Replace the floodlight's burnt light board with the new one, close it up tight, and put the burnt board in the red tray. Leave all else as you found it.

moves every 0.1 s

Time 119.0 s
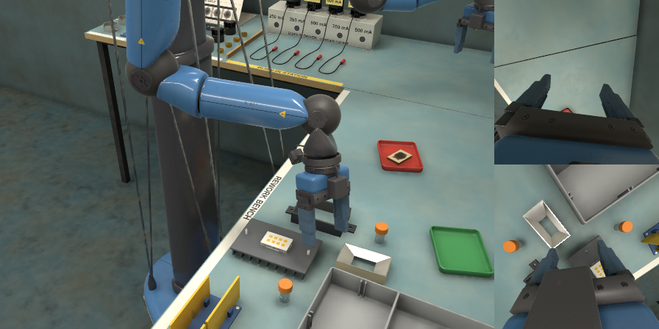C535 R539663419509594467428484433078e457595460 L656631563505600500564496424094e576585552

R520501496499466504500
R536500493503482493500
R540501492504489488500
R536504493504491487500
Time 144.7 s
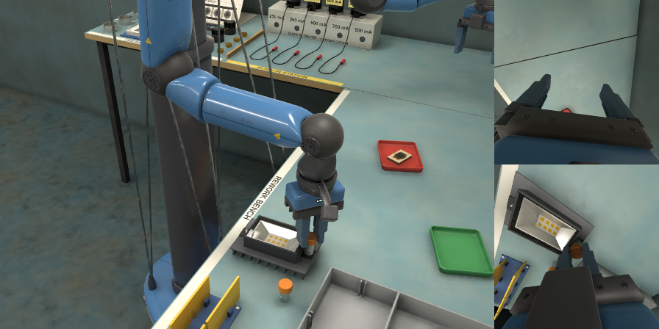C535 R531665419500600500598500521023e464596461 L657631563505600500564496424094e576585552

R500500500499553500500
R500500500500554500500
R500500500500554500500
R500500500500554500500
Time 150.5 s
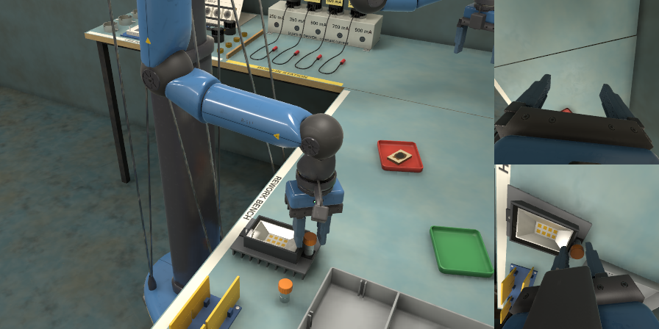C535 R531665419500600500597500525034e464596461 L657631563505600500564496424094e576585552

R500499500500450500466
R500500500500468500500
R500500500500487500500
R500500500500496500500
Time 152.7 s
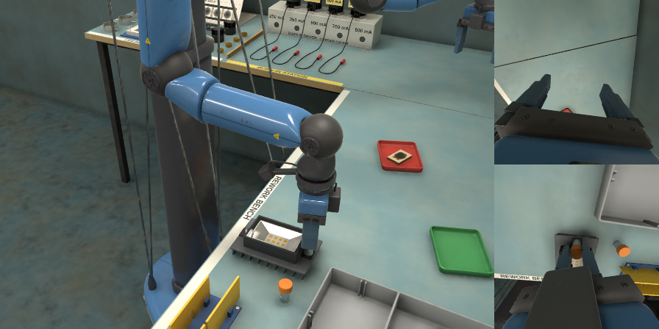C535 R531665419500600500473500404023e464596461 L657631563505600500564496424094e576585552

R500500500500553500500
R500500500500553500500
R500500500500553500500
R500500500500554501500
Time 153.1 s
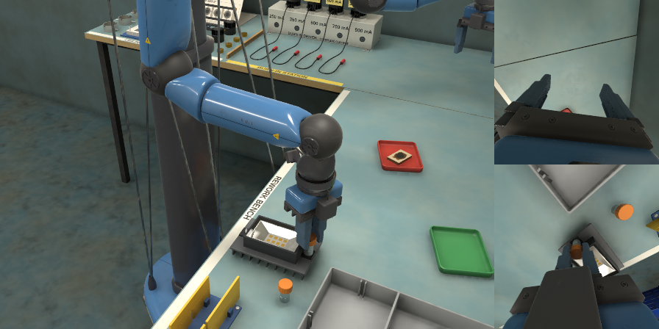C535 R531665419500600500411500454023e464596461 L657631563505600500564496424094e576585552

R500500500500554501500
R500500500500554500500
R500500500500553500500
R500500500500553500500
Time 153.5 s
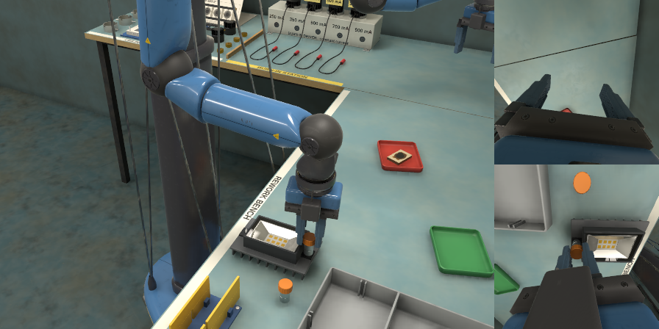C535 R531665419500600500406500534023e464596461 L657631563505600500564496424094e576585552

R500500501500554500500
R500500501500554500500
R500500500500553500500
R500500500500553500500
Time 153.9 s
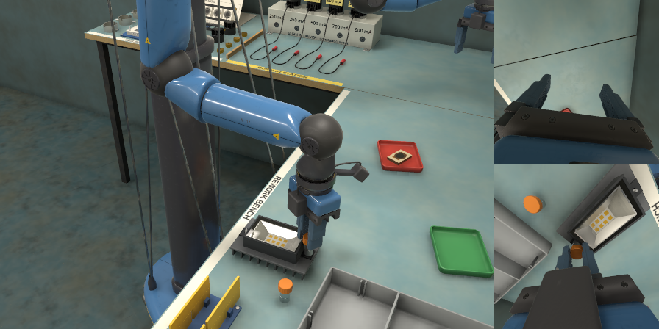C535 R531665419500600500461500592023e464596461 L657631563505600500564496424094e576585552

R500500500500554500500
R500500500500551500511
R500500500500533500500
R500500500500513500500
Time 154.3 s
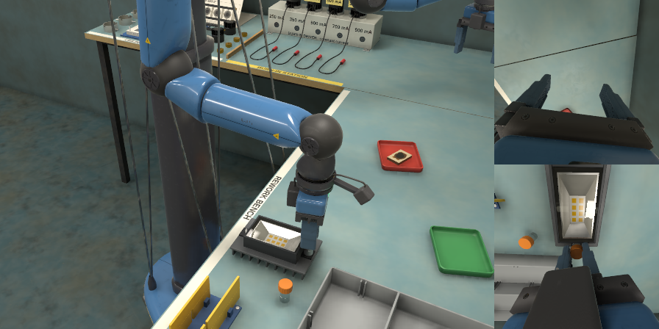C535 R531665419500600500529500596023e464596461 L657631563505600500564496424094e576585552

R500500500500503500500
hold
hold
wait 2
R499500500500477500500
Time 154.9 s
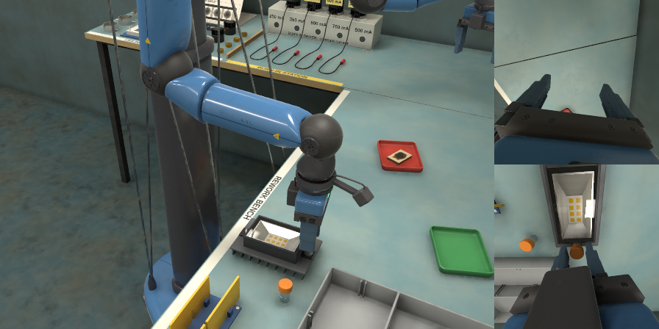C535 R531665419500600500527500596034e464596461 L657631563505600500564496424094e576585552

R499500500500455500500
R500499500500447500500
R500499500500446500500
R500500500500446500500
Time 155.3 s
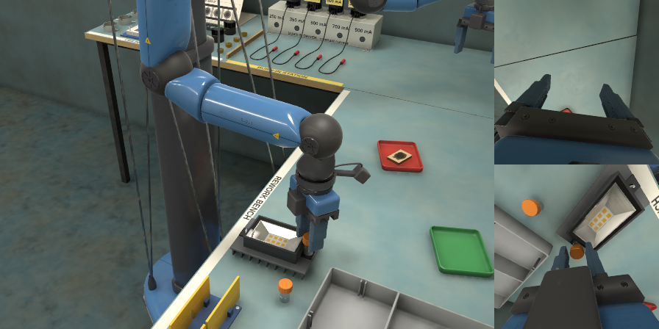C535 R531665419500600500449500586034e464596461 L657631563505600500564496424094e576585552

R499500500500447500500
R499500500500447500500
R500500500500446500500
R500500500500446501500
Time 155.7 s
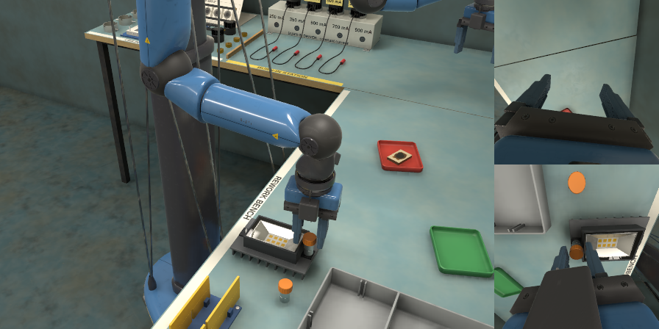C535 R531665419500600500402500521034e463596461 L657631563505600500564496424094e576585552

R500499500500446501500
R500499500500447500500
R500500500501447500500
R500500500501446500500
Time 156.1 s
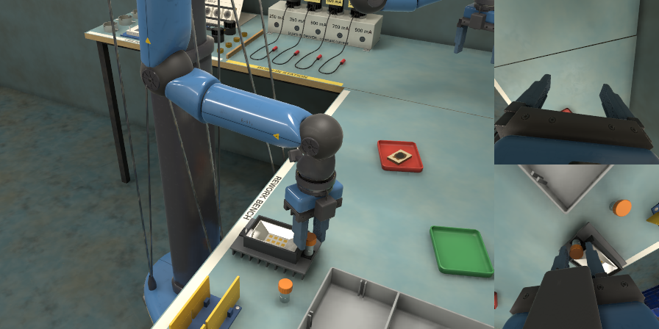C535 R531665419500600500418500443034e464596461 L657631563505600500564496424094e576585552

R500500500500446500500
R500500500500447500500
R500500500500446500500
R500499500500446500500
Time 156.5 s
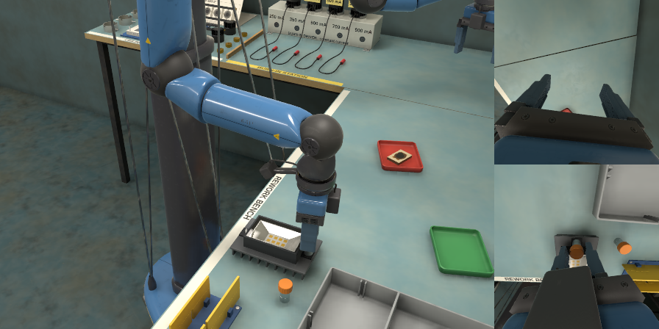C535 R531665419500600500487500401034e464596461 L657631563505600500564496424094e576585552

R499499500500446500500
R499500500500446500500
R500500500500447500500
R500500500500447500500
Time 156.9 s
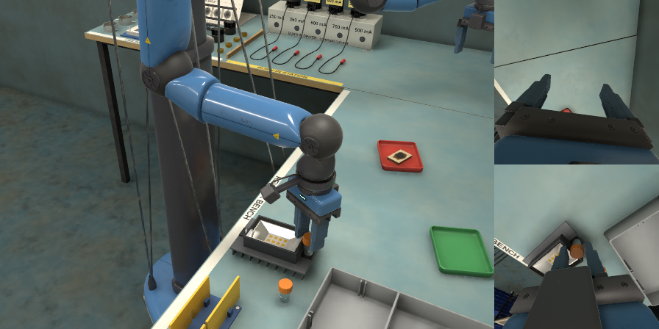C535 R531665419500600500564500423034e464596461 L657631563505600500564496424094e576585552

R500500500500446500500
R500500500500446500500
R500500500500447500500
R500500500500447500500
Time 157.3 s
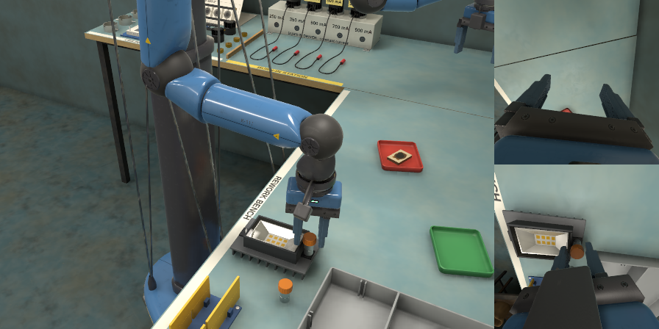C535 R531665419500600500600500494034e464596461 L657631563505600500564496424094e576585552

R500499500500446500500
R500499500500446500500
R500500500501450500466
R499500500501468500500
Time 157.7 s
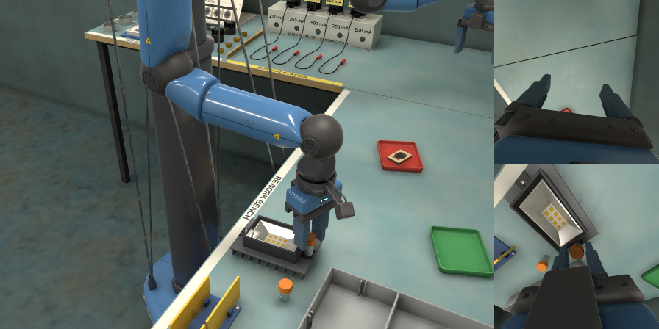C535 R531665419500600500576500565034e464596461 L657631563505600500564496424094e576585552

R500500500500487499500
R500500500500496499500
R499500500500499500500
hold
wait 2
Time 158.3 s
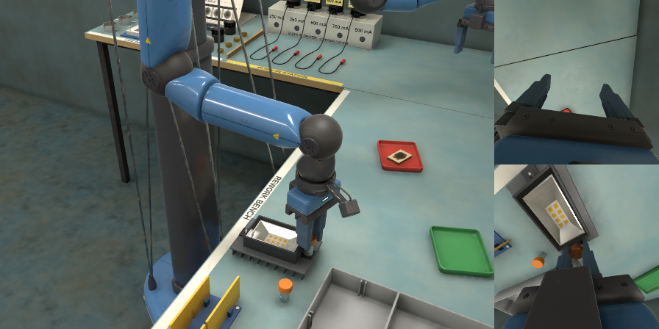C535 R531665419500600500572500569023e464596461 L657631563505600500565496424094e576585552

hold
R500500500500523500500
R500500500500546500500
R499500500500553500500
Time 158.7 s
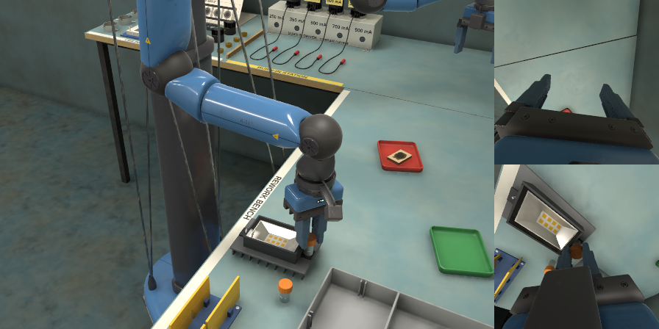C535 R531665419500600500595500531023e464596461 L657631563505600500564496424094e576585552

R499500500500553500500
R500500500500554501500
R500500500500554501500
R500500500500554500500
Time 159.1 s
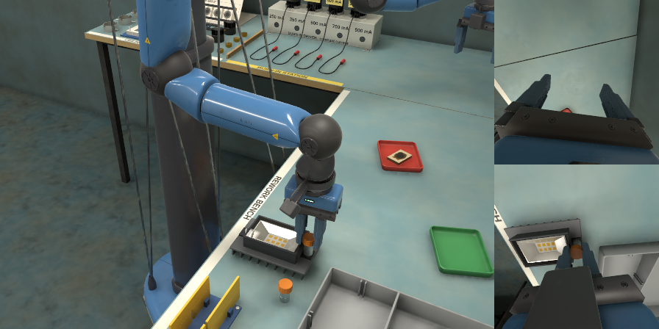C535 R531665419500600500587499452023e463596461 L657631563505600500564496424094e576585552

R500500500500554500500
R500500500500554500500
R500500500500553500500
R500500500500553500500
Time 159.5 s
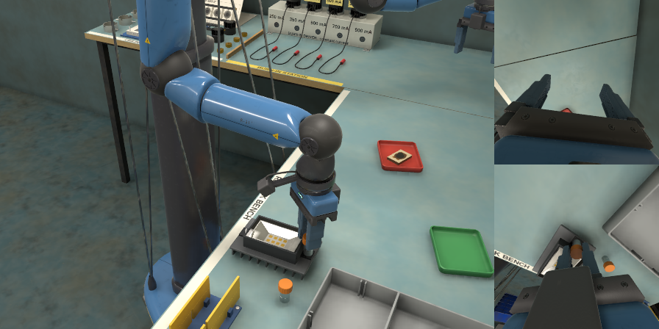C535 R531665419500600500524499403023e463596461 L657631563505600500564496424094e576585552

R500500500500554500500
R500500500500554500500
R500500500500553500500
R500500500500553500500
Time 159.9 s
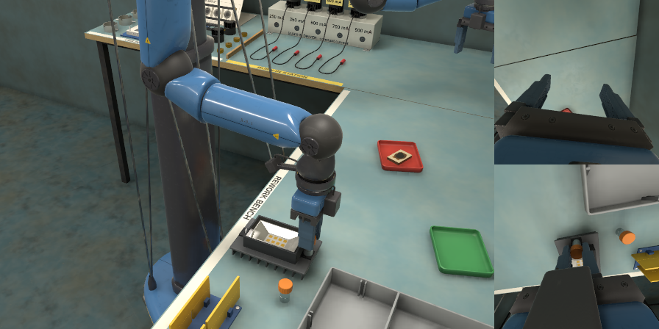C535 R531665419500600500445500416023e464596461 L657631563505600500564496424094e576585552

R500500501500554500500
R500500501500554500500
R500500500500554500500
R500500500500553500500
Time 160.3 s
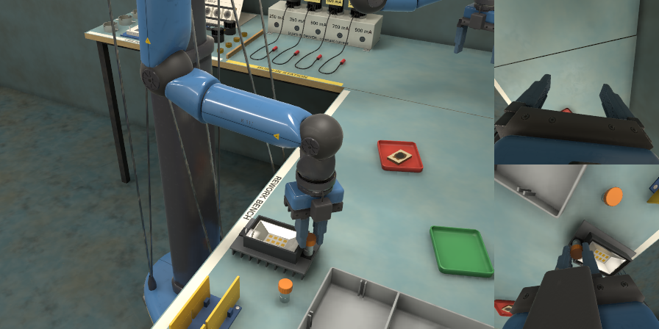C535 R531665419500600500401500484023e464596461 L657631563505600500564496424094e576585552

R500500500500553500500
R500500500500554500500
R500500500500554500500
R500500500500554500500
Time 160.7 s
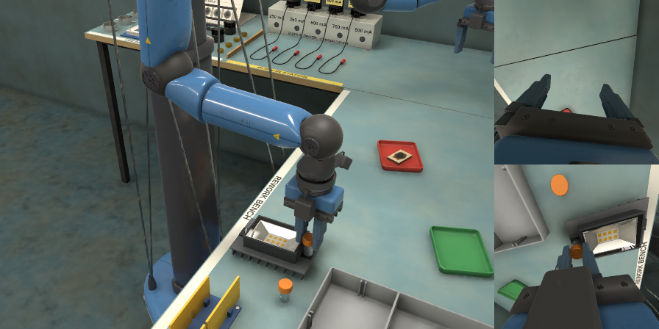C535 R531665419500600500421500561023e464596461 L657631563505600500564496424094e576585552

R500500500500554500500
R500500500500554500500
R500500500500553500500
R500500500500553500500
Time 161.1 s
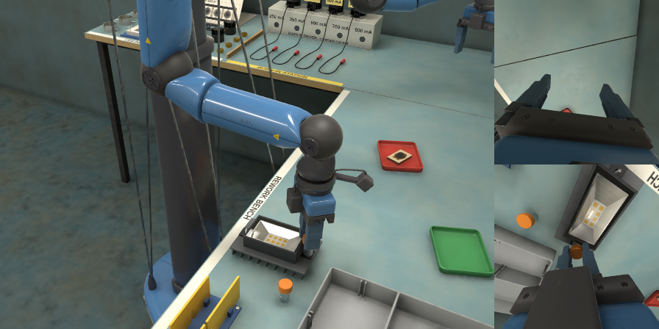C535 R531665419500600500491500600023e464596461 L657631563505600500564496424094e576585552

R500500500500550500511
R500500500500533500500
R500500500500514500500
hold
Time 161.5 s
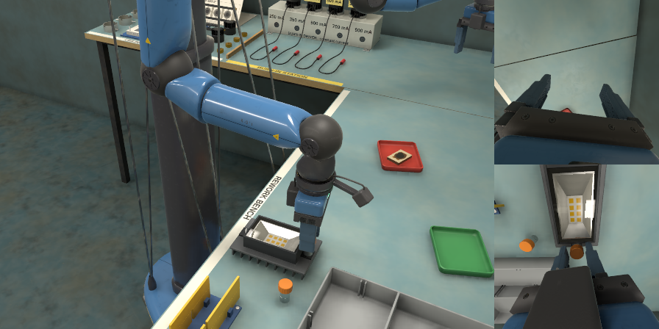C535 R531666419500600500532500595034e464596461 L657631563505600500564496424094e576585552

hold
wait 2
R499500500500477500500
R499500500500454500500
R500499500500447500500
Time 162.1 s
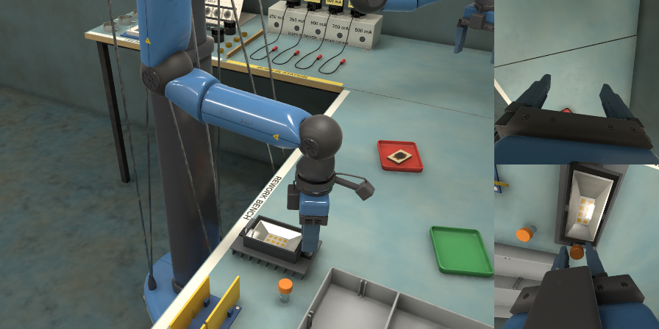C535 R530666419500600500497500600034e464596461 L657631563505600500564496424094e576585552

R500499500500447500500
R500500500500447500500
R499500500500447500500
R499500500500446500500
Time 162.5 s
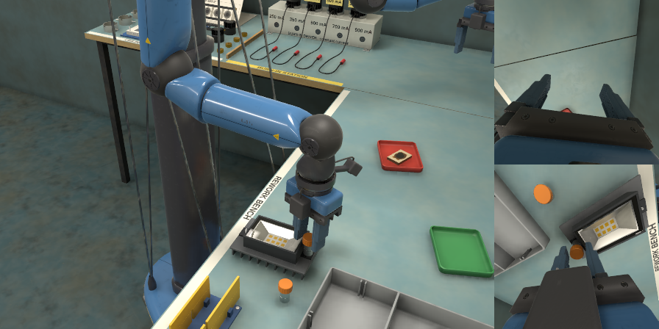C535 R530665419500600500425500567034e464596461 L657631563505600500564496424094e576585552

R500500500500446500500
R500500500500446500500
R500499500500446500500
R500499500500447500500
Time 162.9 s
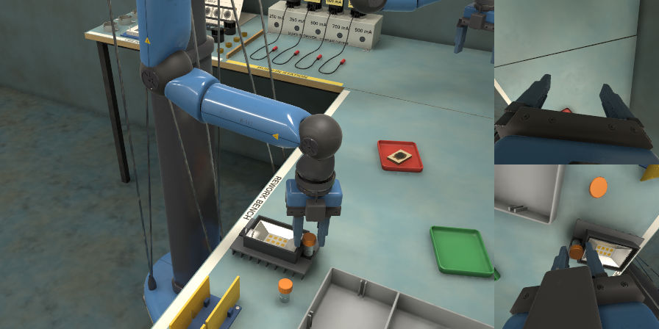C535 R530665419500600500401500490034e463596461 L657631563505600500564496424094e576585552

R500500500500447500500
R500500500500446500500
R500500500500446500500
R500500500500447500500
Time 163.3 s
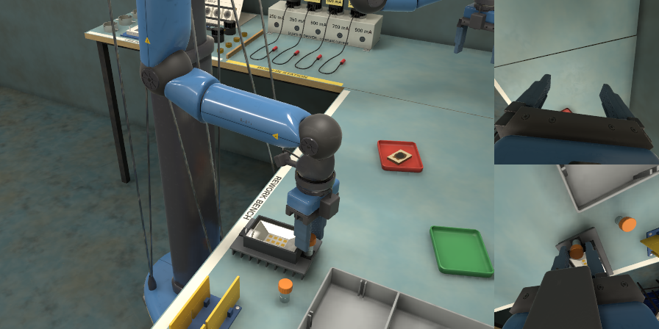C535 R531665419500600500440500420034e463596461 L657631563505600500564496424094e576585552

R499500500500447500500
R500500500500447500500
R500500500500446500500
R500500500500446500500
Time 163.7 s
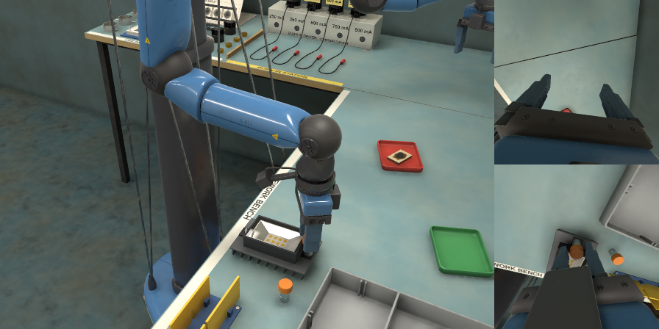C535 R531666419501600500517500402034e463596461 L657631563505600500564496424094e576585552

R500500500500446500500
R500499500500446500500
R500499500500447500500
R500500500500447500500
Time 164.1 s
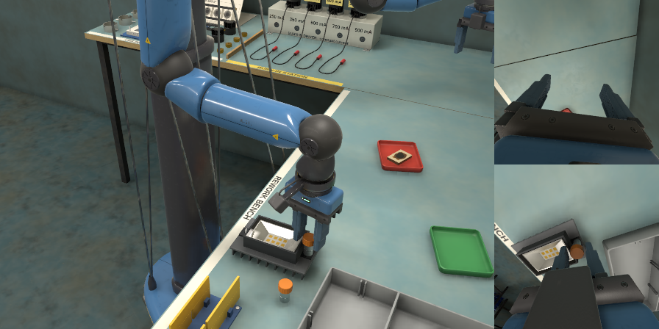C535 R531665419500600500584500446034e464596461 L657631563505600500564496424094e576585552

R499500500500446500500
R499500500500446500500
R500500500500446500500
R500499500500446500500
